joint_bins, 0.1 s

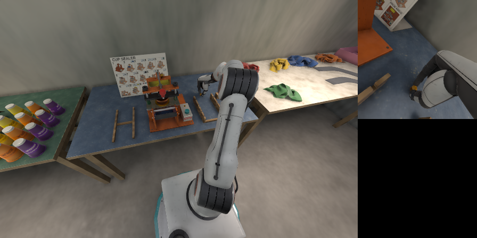R joints 29 38 79 29 47 -82, 743 -252 35, 3 1 -100, 97 24 3, 2, tips 21 49 176, 23 82 178, 9 62 97, -14 57 86, -30 57 77. Torso joints 336. Base. Head -15 50. Camera 16 135 658, 62 -17 -77, -26 -97 0

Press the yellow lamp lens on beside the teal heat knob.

128 125 129 126 130 130 0 128 128 128 128 128 128 128 128 127 127 128 127 128 128 128 128 128 128 128 128 128
